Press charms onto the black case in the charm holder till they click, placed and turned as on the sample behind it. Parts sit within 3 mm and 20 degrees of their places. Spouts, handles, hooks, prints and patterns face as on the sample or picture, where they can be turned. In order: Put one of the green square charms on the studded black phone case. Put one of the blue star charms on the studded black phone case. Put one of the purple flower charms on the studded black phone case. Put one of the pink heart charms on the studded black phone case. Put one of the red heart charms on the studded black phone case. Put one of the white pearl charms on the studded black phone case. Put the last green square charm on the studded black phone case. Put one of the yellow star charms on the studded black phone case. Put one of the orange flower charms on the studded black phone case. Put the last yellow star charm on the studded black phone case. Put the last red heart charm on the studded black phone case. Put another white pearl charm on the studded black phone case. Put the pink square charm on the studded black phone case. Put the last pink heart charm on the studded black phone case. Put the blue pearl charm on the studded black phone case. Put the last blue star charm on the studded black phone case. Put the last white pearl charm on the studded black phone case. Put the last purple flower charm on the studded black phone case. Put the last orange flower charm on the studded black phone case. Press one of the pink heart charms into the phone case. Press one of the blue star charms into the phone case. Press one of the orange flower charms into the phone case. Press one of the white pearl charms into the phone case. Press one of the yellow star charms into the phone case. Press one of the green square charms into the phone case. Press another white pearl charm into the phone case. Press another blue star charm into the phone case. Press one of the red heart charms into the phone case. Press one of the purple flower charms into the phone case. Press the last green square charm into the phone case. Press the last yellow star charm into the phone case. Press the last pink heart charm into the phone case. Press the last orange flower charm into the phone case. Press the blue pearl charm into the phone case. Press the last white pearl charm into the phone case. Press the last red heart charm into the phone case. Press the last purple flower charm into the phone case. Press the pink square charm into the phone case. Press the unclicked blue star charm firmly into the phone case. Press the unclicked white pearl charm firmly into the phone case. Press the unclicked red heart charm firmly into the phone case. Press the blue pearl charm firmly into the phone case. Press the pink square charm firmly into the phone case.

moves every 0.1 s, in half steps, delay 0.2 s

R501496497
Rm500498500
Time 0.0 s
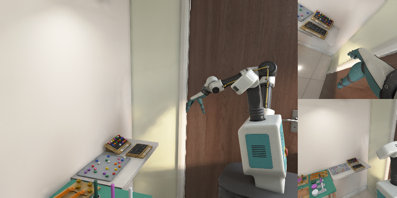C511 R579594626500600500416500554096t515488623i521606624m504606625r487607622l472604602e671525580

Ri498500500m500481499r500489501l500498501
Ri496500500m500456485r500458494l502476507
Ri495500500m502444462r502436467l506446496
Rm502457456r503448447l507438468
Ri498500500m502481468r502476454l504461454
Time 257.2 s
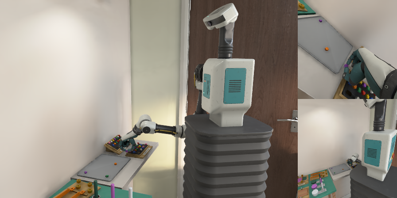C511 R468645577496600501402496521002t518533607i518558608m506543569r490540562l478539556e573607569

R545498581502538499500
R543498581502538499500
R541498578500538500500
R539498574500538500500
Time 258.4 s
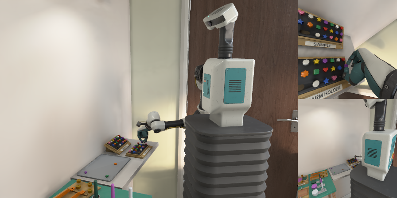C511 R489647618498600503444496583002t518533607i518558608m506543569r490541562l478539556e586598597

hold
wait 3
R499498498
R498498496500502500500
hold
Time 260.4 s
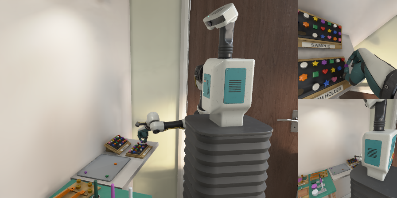C511 R489647617498600503447496585002t517533606i518558608m506543569r490541562l478539556e585599596

R449482450
R440482441
R432486436
R429490433
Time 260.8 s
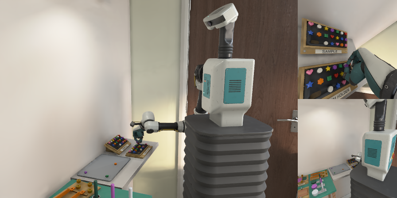C511 R480644609498600503447496585002t517533606i518558608m506543569r490541562l478539556e577603587

R428494432
R428496432
R428502432
R431508433
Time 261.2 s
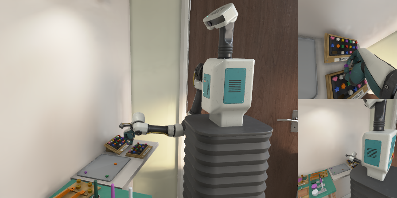C511 R465643596498600503447496585002t517533606i518558608m506543569r490541562l478539556e562605570

R434516435
R440522441
R449524450
R461524460
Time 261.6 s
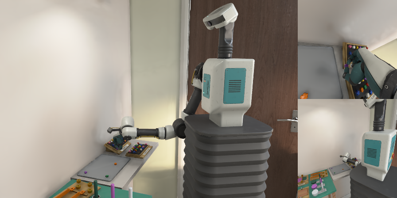C511 R451646583499600504447496585002t517533606i518558608m506543569r490541562l478539556e547602557

R473520469
R482516478
R489510488
R495506494
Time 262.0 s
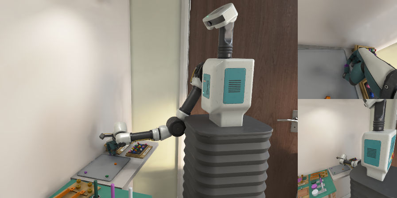C511 R443651575498600504447496585002t517533606i518558608m506543569r490541562l478539556e538597551

hold
hold
hold
hold
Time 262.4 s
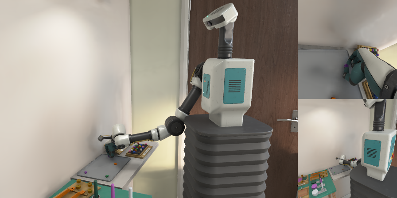C511 R441653574498600503447496585002t517533606i518558608m506543569r490541562l478539556e536596550

hold
R504496500
hold
R504496500
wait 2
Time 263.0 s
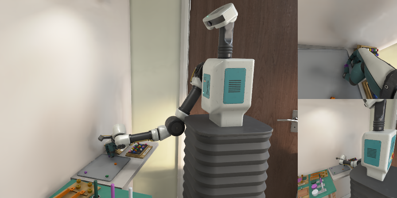C511 R442653574498600503447496585002t517533606i518558608m506543569r490541562l478539556e536596550

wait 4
R501500497
R501504497
R502506499
R502508499
R502506499
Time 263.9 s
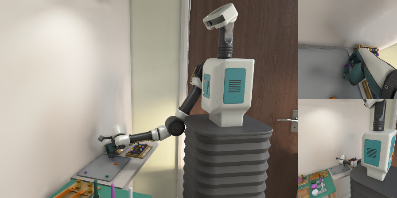C511 R442653574498600503447496585002t517533606i518558608m506543569r490541562l478539556e536596550

R502504499
R504502498
R504502498t501500500
hold
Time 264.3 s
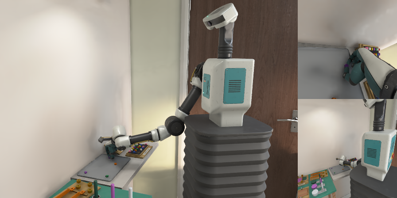C511 R442655574498600503447496585002t517534606i518558609m506543569r490541562l478539556e536596551

hold
Rt500501500i500498499
R501498497t499500500i500500501
R501494497t500498500i500502500
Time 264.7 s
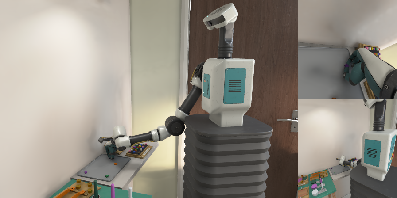C511 R442655574498600503447496585002t518534606i518558609m506543569r490541562l478539556e536596551

R502490499t500495500i500505500
R504484498t500493502i499508499m500500501r500500501l500500501
R504482498t500496500i499506499m500500502r500500502l500500502
R504486498t500499500m500500504
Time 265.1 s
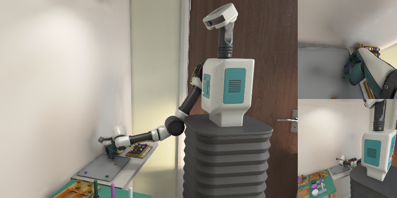C511 R442655574498600503447496585005t517532606i518560609m506543569r490541562l478539556e536596551

R502490499r500500502
Rm500500503r500500502l501500502
Ri500499500
Rr500499501
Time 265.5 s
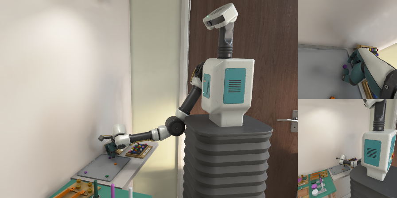C511 R442653574498600503447496585011t517528606i517566608m506543573r490541564l478539558e537596550

Rr500499501
hold
hold
R501496497500502500500
R500496496500504500500
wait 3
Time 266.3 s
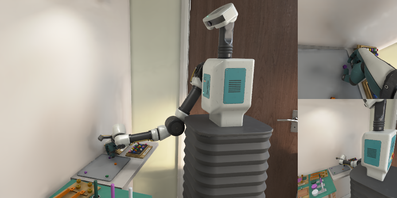C511 R442652574498600503448496585011t517528606i517566608m506543574r490540566l479539559e536596550

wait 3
R504502498
R504508498
R502510499
R502508499
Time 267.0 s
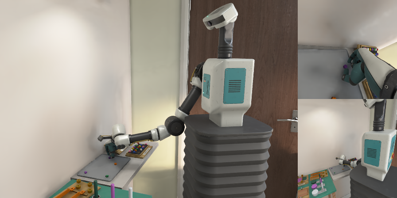C511 R442653574498600503448496586011t517528606i517566608m506543574r490540566l479539559e536596550

R502504499
R502500499
R502498499
hold
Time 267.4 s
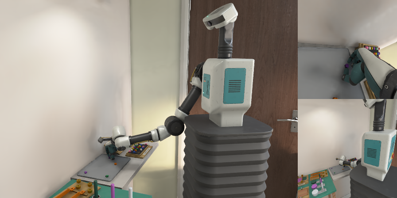C511 R442655574498600503448496586011t517528606i517566608m506543574r490540566l479539559e536596550

hold
R502498499t500505501i501495500
R502500499
Rt500504500i500495500
Rt500502500i500495500
R501496497i500495500
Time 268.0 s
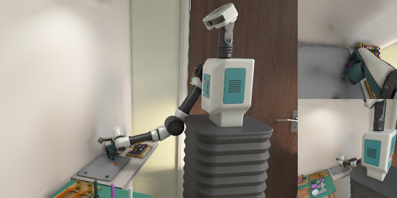C511 R442656574498600503448496586005t517532607i518562608m506543574r490540566l479539559e535596550

Ri500497500
Rt500499498i500498498m500501499r500500499l500500499
Rm500500498r500500498l500500498
Rt501502499i501497499m500500497r500500497
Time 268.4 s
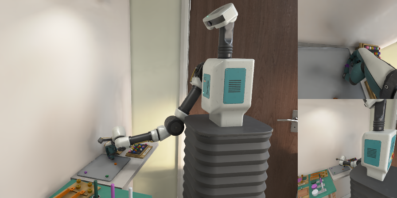C511 R442656574498600503448496586003t517533607i518559609m506543574r490540566l479539559e535596550

R502494499m500500497l500500498
R502488499r500501498
R504482498i500498499l500501498
R504476498m500500499
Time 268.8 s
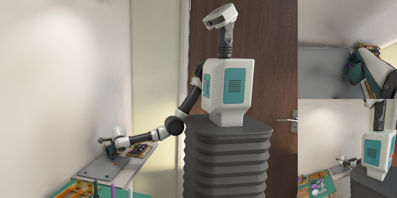C511 R442656574498600503448496586003t518533606i519558608m506543571r490540563l479539557e535596550

R505472502r500500499
R510470506
R522468516500502500500
R534468530
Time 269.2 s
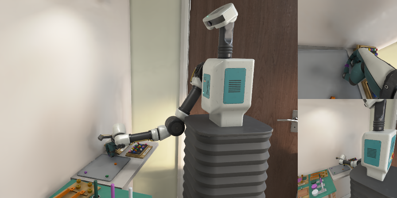C511 R442651574498600503448496586003t518533607i518558608m506543570r490541562l478540556e536596550

R546470541
R558472551
R566476558
R572482564
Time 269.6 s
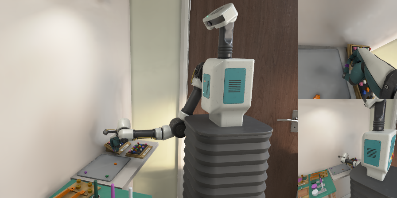C511 R449646581498600503449496586003t518533607i518558608m506543569r490541561l478540555e543600554

R573488566
R573492566
R572496564
R572498564
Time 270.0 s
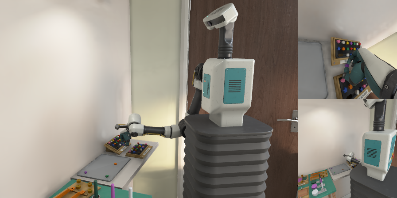C511 R464643594498600503449496586003t518533607i518558608m506543569r490541561l478540555e556605565

R571500562
R565502559
R558506551
R547512543
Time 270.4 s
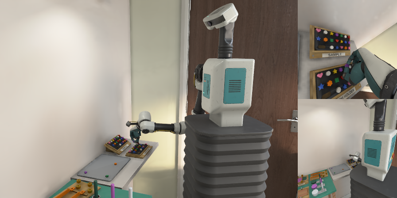C511 R479643608498600503449496586003t518533607i518558608m506543569r490541561l478540555e571605580

R537514532
R526512523
R516508514
R508506507
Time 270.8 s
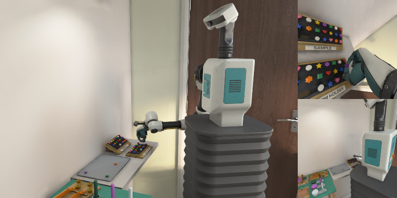C511 R488646616498600503449496586003t518533607i518558608m506543569r490541561l478540555e582600593

R504502503
hold
hold
hold
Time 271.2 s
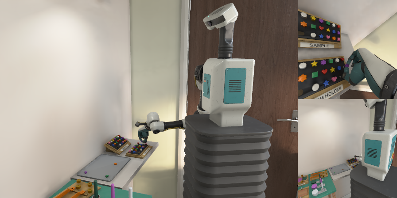C511 R490647618498600503449496586003t518533607i518558608m506543569r490541561l478540555e585599596

hold
hold
R496498497
hold
R498498496
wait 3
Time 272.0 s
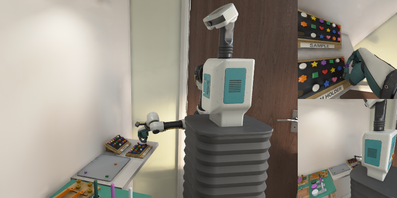C511 R489647618498600503449496586003t518533607i518558608m506543569r490541561l478540555e584599596

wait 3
R499502498500496500500
R499506498500492500500
R500512500500492500500
R500512500500494500500
R499510498
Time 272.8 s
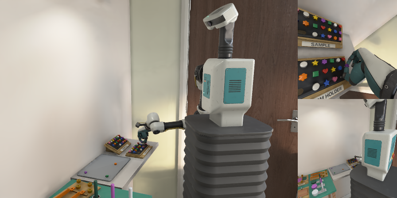C511 R489649618498600503446496584003t518533607i518558608m506543569r490541561l478540555e585599596

R499508498
R499504498
R499502498
hold
